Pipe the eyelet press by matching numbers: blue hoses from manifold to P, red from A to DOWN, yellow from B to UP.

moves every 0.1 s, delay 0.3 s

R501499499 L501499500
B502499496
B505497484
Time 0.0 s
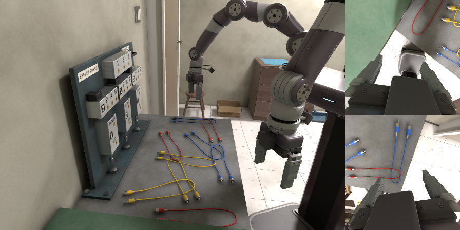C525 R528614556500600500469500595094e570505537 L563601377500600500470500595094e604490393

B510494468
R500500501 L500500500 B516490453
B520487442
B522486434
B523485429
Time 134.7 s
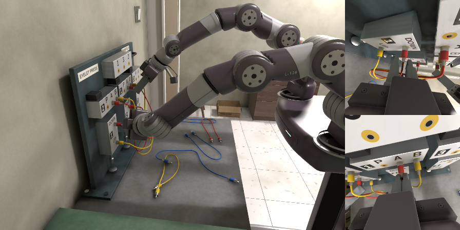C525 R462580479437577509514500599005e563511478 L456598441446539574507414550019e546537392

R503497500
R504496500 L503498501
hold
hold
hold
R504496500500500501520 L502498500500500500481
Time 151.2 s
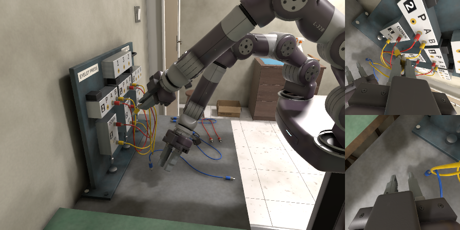C525 R490633423453577456432500573028e556532460 L473577436435566537478437574013e565498400

hold
hold
hold
R507498510500507499515
R513497519501513499500
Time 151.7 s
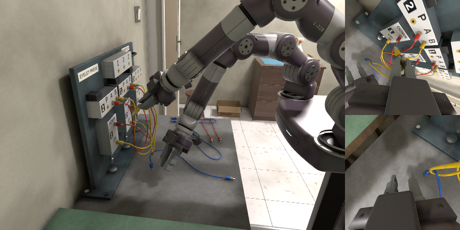C525 R490633423453577456432500573028e556532460 L473577436435566537478437574013e565498400

R516496524501516499500
R517496524501516498500
R517497524501516498500
R516498524501516498500
R516497524501516498500
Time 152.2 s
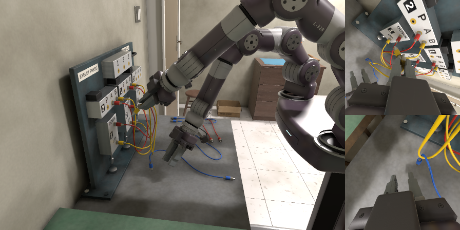C525 R495632430447578466447501585028e560529461 L473577436435566538478437574013e565498400

R517497524501516498500
R517497524502517498500
R517497524502517498500
R517497524501516498500
R516497523501515498500
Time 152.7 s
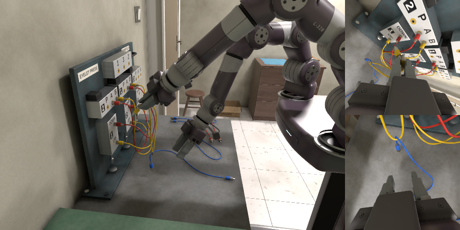C525 R503631443443580483473501596043e568524463 L473577437435566538478437574013e565498400

R510497515501510499500
hold
R501500501
hold
R500501502500500499496
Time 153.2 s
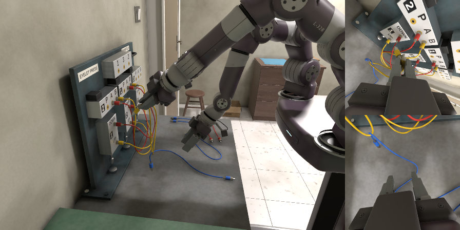C525 R510629453443582498496500600043e571519463 L473577437435566537478437574013e565498400

R495509510500500496500
R490518519500500493500
R487523523500500491500
R487524523501500491500
R490525517501500495500
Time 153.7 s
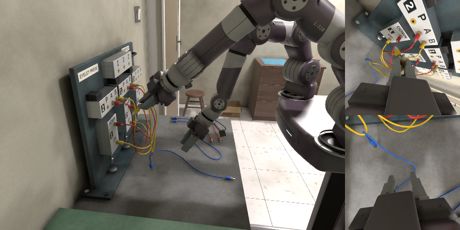C525 R509631454445583498497500600039e569520464 L474577436435566537478436574013e565498400

R493525509 L502499500
R497519504
R500512501
R501505500
hold
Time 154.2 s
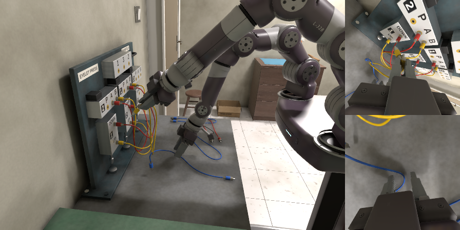C525 R502646464455589499496500600039e560532470 L473577437435566537478437574013e565498400

hold
R501499500500500500460
hold
hold
hold
hold
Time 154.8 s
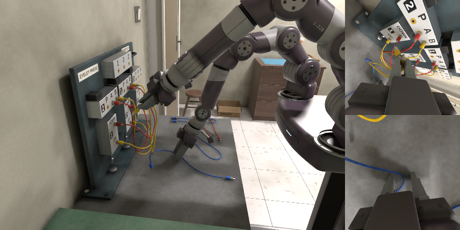C525 R502648464455589499497500600039e559535470 L473577437435566537478437574013e565498400

hold
hold
hold
hold
hold
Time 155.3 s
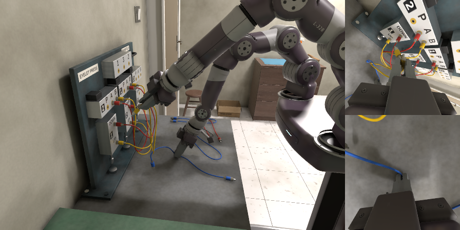C525 R502649464455589499497500600003e559535470 L473577437435566537478437574013e565498400

hold
hold
hold
hold
hold
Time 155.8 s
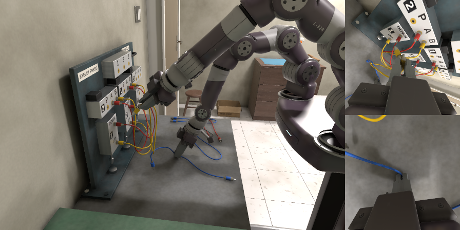C525 R502648464455589499497500600003e559535470 L473577437435566537478437574013e565498400

hold
hold
R501481499499495502500e516491506 L508504492497503502500e499500500
R502463498499489504500 L514509484494506503500
R502462499500488503500e521477510 L516508483493506503500
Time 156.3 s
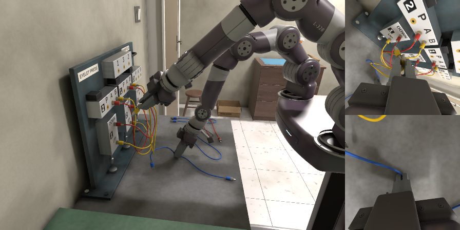C525 R502648464455589499497500600003e559535470 L473577437435566537478437574013e565498400

R502472499500489502500e499475507 L513507486494504502500
R500479499499490501500e489475506 L510508489495504502500
R500479498498488501500e490475507 L510509488495505502500
R501474498499485501500 L514510484493506503500
R501469499499483502500 L517510480492507503500
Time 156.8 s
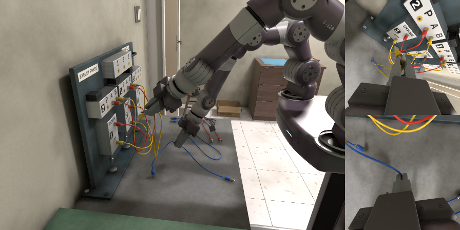C525 R503635464451587491481499598003e566525474 L479580430435567537486443581013e568498397

R501468499499482502500 L519511479491507503500
R500468499498481502500 L519512478491507502500e518512490
R500469499498481502500 L519512477491507501500
R500469498499481502500 L520512476491507501500
R498467497499481502500 L520512475490507501500
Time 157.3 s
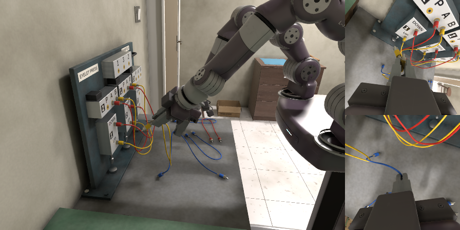C525 R502620463453585477456500590003e564511479 L486586421436568535499453588013e573500393

R497467496499481501500 L520512475490507501500
R496466495500482500500e503494504 L520512475491506501500e506499492
R495466494500482500500e501496501 L520512475491507501500e503497492
R494466494500481500500e500498502 L520511475490507500500e502496492
R495466494499481500500 L517509479492506500500e503498494
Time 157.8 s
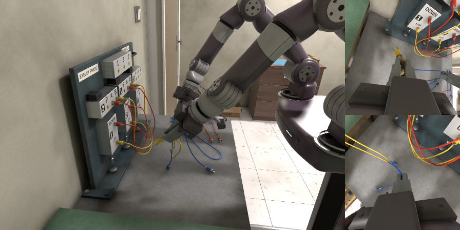C525 R501605462460583461430500572003e568503484 L494592410438571532511467594013e581503388

R495466494499482500500e500500502 L509504489495503500500e500498497
R497471495500485500500 L503501497e499500499
R498484498500492500500 Le499501500
hold
hold
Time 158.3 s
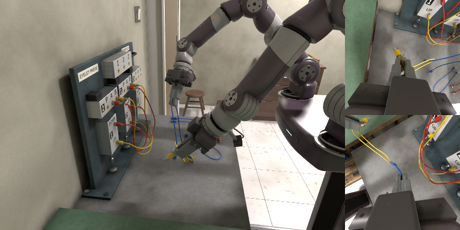C525 R498587459476583450410500544003e569501485 L504598397440575528523482596013e583502384

hold
hold
hold
hold
hold
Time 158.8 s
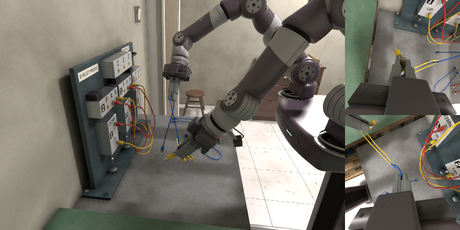C525 R497582458481583448406500535003e569501485 L504598397441576527522483596013e583502385

hold
hold
hold
hold
hold
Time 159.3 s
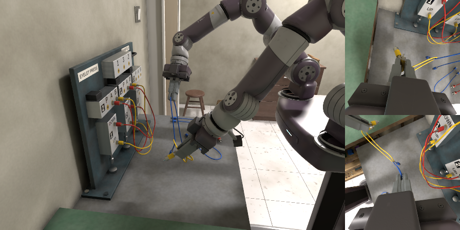C525 R497582458481583448406500535003e569501485 L504598397441576527522483596013e583502385

hold
hold
hold
hold
hold
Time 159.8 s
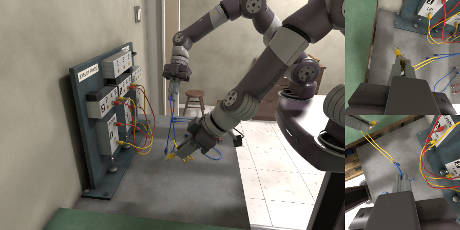C525 R497582458481583448406500535003e569501485 L504598397441576527522483596013e583502385

hold
hold
hold
hold
hold
